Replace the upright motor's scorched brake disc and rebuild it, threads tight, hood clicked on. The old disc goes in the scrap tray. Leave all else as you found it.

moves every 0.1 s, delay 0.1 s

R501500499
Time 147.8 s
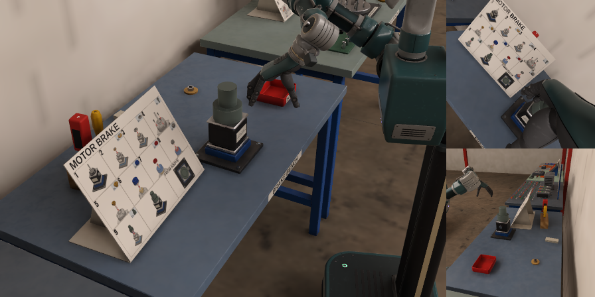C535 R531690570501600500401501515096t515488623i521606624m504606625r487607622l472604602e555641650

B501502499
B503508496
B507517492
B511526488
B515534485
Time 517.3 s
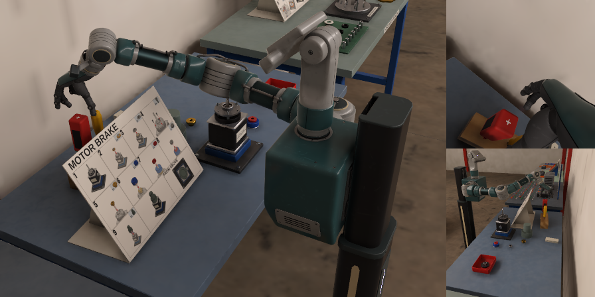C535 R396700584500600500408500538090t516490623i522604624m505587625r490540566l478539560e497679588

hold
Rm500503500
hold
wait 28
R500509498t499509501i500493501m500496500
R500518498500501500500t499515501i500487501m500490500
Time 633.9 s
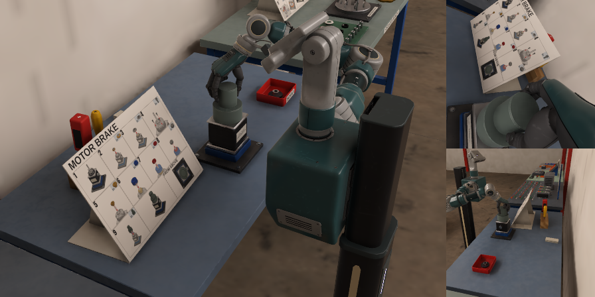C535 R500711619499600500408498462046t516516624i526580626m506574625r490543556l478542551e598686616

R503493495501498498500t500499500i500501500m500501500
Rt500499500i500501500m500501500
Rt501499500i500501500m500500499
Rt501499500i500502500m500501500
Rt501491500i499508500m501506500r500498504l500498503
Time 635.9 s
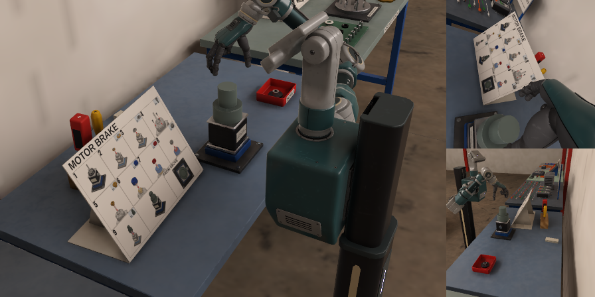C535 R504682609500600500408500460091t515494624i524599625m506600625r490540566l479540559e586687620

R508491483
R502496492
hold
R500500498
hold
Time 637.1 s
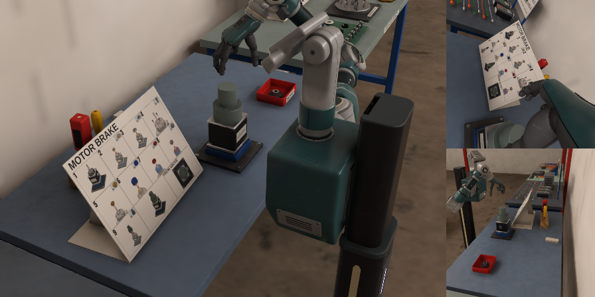C535 R508678602500600500408500460091t515494624i524599625m506600625r490540566l479539559e587686620

done
